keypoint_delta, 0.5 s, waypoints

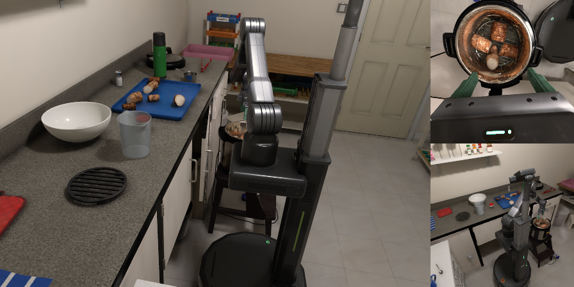R 213 771 1694, 0 100 0, 9 0 -100, 100. Base. Camera 1640, 3 50 86, 100 -6 0

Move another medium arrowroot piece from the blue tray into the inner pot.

R516437460499500500499500500 B500500500
